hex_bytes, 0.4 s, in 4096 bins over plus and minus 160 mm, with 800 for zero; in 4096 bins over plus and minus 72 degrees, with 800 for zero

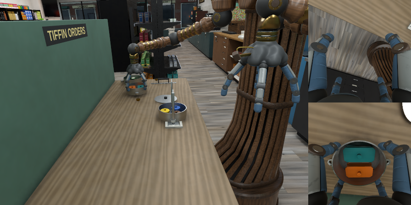R -160 481 1532, 0 100 0, -63 0 -78, 153, tips 0 -87 179, 85 0 179, 0 86 179, -88 0 179. L 343 259 666, 0 100 0, -91 0 41, 195, tips 0 110 179, 110 0 179, 0 -110 179, -110 0 179. Base. Camera 537, -2 38 93, 100 5 0

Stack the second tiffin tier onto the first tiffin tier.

98B8A05948038016BC4AC8008008008008008008008008008008008007FB8017FD800800800000800800800800800800800800800800800800800800800
